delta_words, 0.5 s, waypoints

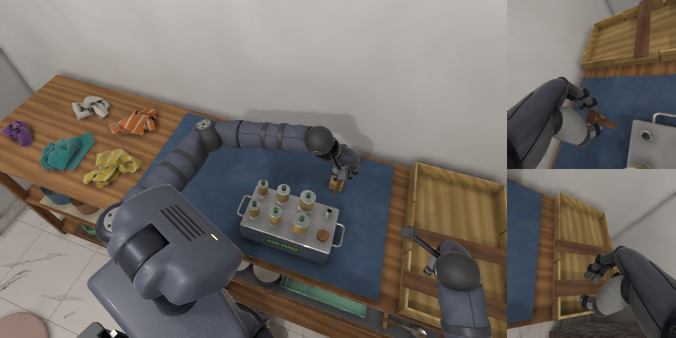R 438 761 256, 0 100 0, 77 0 64, 25, tips 14 27 124, 24 67 125, 7 66 125, -10 41 66, -22 39 59. L 262 771 532, 1 100 0, -94 1 -33, 14, tips 15 -32 124, 24 -59 125, 6 -62 125, -10 -42 56, -22 -42 51. Base. Camera 1029, -1 81 59, 100 1 0

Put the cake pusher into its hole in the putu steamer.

R up 1 open 1t500500500i500500500r500500500l500500499 L left 23 up 9 near 59 cw 3 close 14t502487496i498508497m500507497r499498499l500500500 B500500500
